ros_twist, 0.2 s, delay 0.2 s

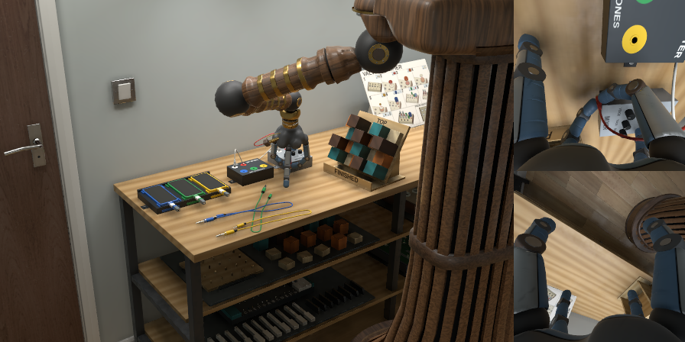R 411 -496 283, 0 0 -100, 0 100 0, 195, tips 0 -110 179, 109 0 179, 0 109 179, -109 0 179. L 632 240 26, 13 -8 -99, 52 85 1, 4, tips 0 11 163, 131 0 170, 3 -13 163, -133 0 167. Base. Camera -1331 1165 938, 85 -34 -39, -38 -93 -1

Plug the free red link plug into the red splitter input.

right_twist: {linear: {x: 0.000, y: 0.000, z: 0.000}, angular: {x: 0.00, y: 0.00, z: 0.00}}
right_gripper: {position: 0.195}
right_thumb: {thumb_x: 0.000, thumb_y: 0.000, thumb_z: 0.000}
right_index: {index_x: 0.000, index_y: 0.000, index_z: 0.000}
right_middle: {middle_x: 0.000, middle_y: 0.000, middle_z: 0.000}
right_ring: {ring_x: 0.000, ring_y: 0.000, ring_z: 0.000}
left_twist: {linear: {x: -0.013, y: 0.011, z: 0.002}, angular: {x: 0.00, y: 0.00, z: 0.00}}
left_gripper: {position: 0.000}
left_thumb: {thumb_x: 0.000, thumb_y: 0.000, thumb_z: -0.005}
left_index: {index_x: -0.035, index_y: 0.000, index_z: 0.023}
left_middle: {middle_x: -0.008, middle_y: 0.005, middle_z: -0.003}
left_ring: {ring_x: 0.006, ring_y: 0.000, ring_z: 0.003}
cmd_vel: {linear: {x: 0.000, y: 0.000}, angular: {z: 0.00}}
